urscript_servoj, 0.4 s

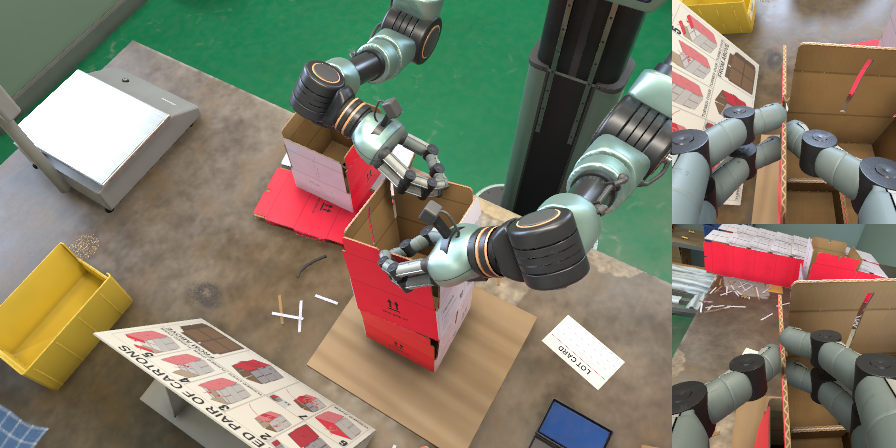R joints 13 5 106 76 -93 15, 484 -38 373, 8 95 -31, 97 0 23, 0, tips 0 -7 144, 12 6 146, -12 5 145. L joints 46 -10 73 42 -100 18, 637 -20 403, 11 -76 -64, -99 -2 -15, 0, tips 0 7 144, 12 -7 145, -12 -6 146. Torso joints 928. Base. Camera 959 199 1151, -37 -36 -85, -55 83 -12
servoj([0.2257, 0.0818, 1.8480, 1.3338, -1.6308, 0.2591]) # right
rq_move(255) # right
set_thumb([0.000, -0.007, 0.144]) # right
set_index([0.012, 0.006, 0.146]) # right
set_middle([-0.012, 0.005, 0.145]) # right
servoj([0.7972, -0.1796, 1.2748, 0.7272, -1.7411, 0.3170]) # left
rq_move(255) # left
set_thumb([0.000, 0.007, 0.144]) # left
set_index([0.012, -0.007, 0.145]) # left
set_middle([-0.012, -0.006, 0.146]) # left
set_torso([0.928])
set_base([0.000, 0.000, 0.0000])

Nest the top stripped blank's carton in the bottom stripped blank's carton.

servoj([0.1790, 0.1056, 1.8559, 1.3463, -1.6150, 0.2242]) # right
set_thumb([0.000, 0.022, 0.125]) # right
set_index([0.012, -0.021, 0.130]) # right
set_middle([-0.012, -0.017, 0.133]) # right
servoj([0.7458, -0.1987, 1.3068, 0.7039, -1.7314, 0.3004]) # left
set_thumb([0.000, -0.022, 0.124]) # left
set_index([0.012, 0.016, 0.132]) # left
set_middle([-0.012, 0.019, 0.131]) # left
